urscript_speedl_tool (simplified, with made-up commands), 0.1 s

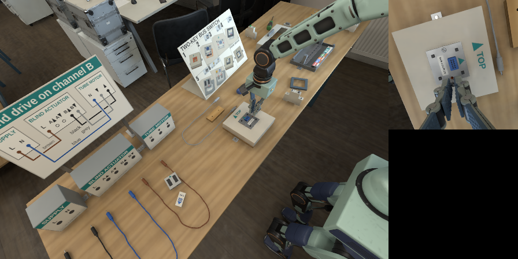R 192 653 520, 0 100 0, -73 0 69, 8. Base. Camera 743, -10 83 55, 99 12 0

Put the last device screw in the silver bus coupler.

speedl(in_tool([0.005, -0.004, 0.025, 0.00, 0.00, 0.00]), a=5)
rq_move(255)
set_base([0.000, 0.000, 0.00])
